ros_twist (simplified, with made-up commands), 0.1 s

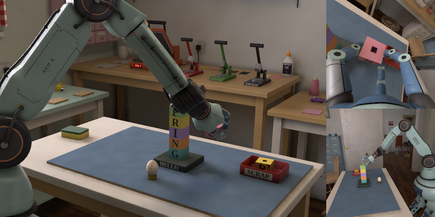R 557 -286 158, 81 -6 -58, -7 -100 0, 36, tips 0 -51 147, 10 8 147, -10 8 147. Base. Camera -663 -801 586, 83 49 -27, 51 -86 1

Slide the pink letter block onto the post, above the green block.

twist: {linear: {x: -0.003, y: 0.050, z: 0.222}, angular: {x: 0.03, y: 0.07, z: -0.10}}
gripper: {position: 0.021}
thumb: {thumb_x: 0.000, thumb_y: 0.000, thumb_z: 0.000}
index: {index_x: 0.000, index_y: 0.000, index_z: 0.000}
middle: {middle_x: 0.000, middle_y: 0.000, middle_z: 0.000}
cmd_vel: {linear: {x: 0.000, y: 0.000}, angular: {z: 0.00}}
